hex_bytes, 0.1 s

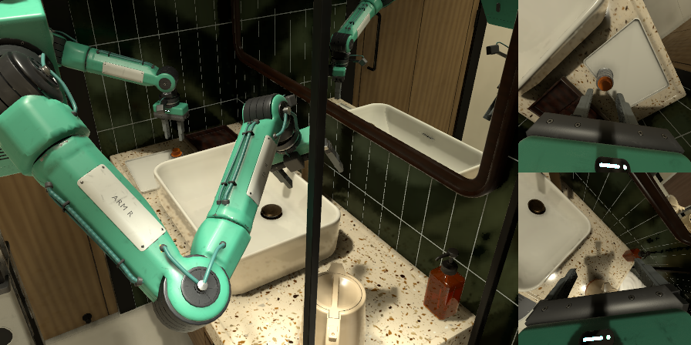R 103 569 912, 48 83 29, 88 -44 -18, 110. L -314 782 1525, 0 100 1, -94 0 33, 44. Base. Camera 1746, -1 52 85, 100 3 0

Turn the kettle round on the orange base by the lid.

7D47E97F581A7D18270008008008008008008009A3800800800
